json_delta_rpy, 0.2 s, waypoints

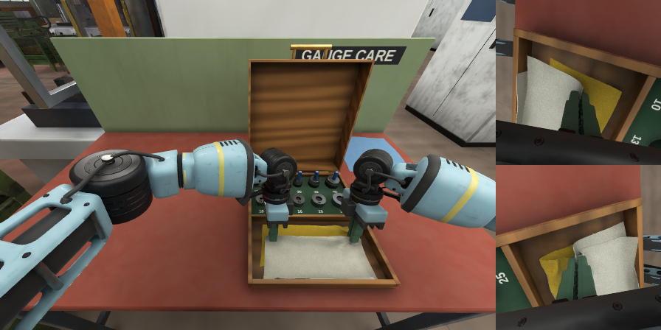R 422 -288 41, -32 0 -95, -95 1 32, 2. L 425 -69 41, -32 -1 -95, 95 1 -32, 3. Base. Head 0 41. Camera 175 0 518, 75 0 -66, 0 -100 0

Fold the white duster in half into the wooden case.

{"right": {"position": {"x": 16.1, "y": 0.0, "z": -1.4}, "rotation": {"roll": 0.0, "pitch": -2.4, "yaw": 0.0}, "grip": 0.01}, "left": {"position": {"x": 15.6, "y": 0.1, "z": -1.7}, "rotation": {"roll": 0.0, "pitch": -2.2, "yaw": 0.0}, "grip": 0.04}, "base": {"forward": 0.0, "left": 0.1, "turn_left": 0.0}, "head": {"pan": 0.1, "tilt": 0.0}}
